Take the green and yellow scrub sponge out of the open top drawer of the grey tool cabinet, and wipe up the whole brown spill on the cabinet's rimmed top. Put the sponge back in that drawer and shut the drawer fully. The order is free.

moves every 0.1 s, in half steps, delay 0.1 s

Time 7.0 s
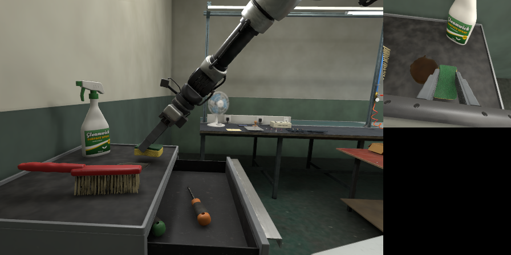C511 R463546412435575507510500599042e563441359

R485538454
R485524434
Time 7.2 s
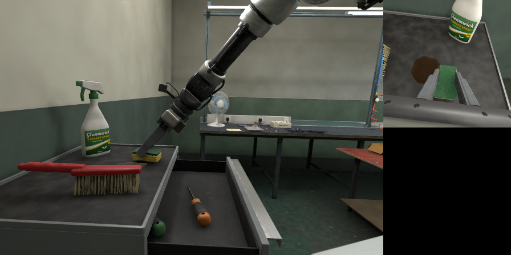C511 R462550409435575507510500599042e561443359

R486512418
R486506406
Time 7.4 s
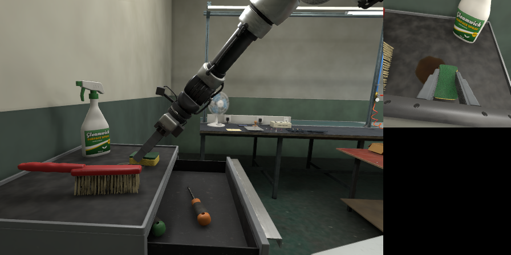C511 R461551405434575507511500599042e561443358

R486504404
R482504406e491478462
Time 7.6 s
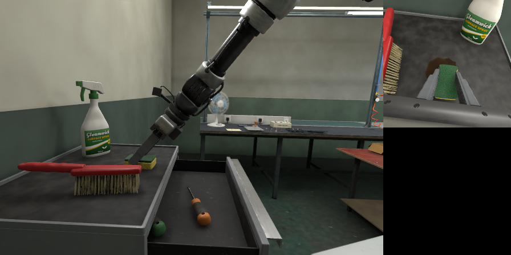C511 R460551397434575507511500599042e561440356

R470502421
R451504447
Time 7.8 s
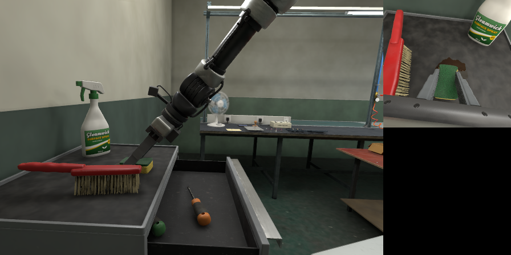C511 R458551390434575507511500599042e561438354

R450504489
R463504533
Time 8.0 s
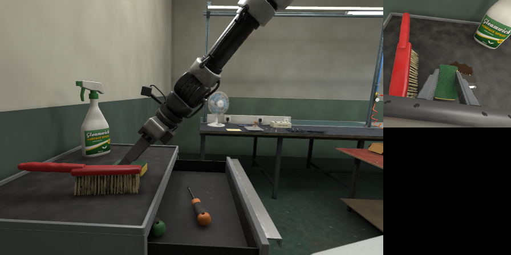C511 R455552385435575507511500599042e559438350

R485502566
R502502588
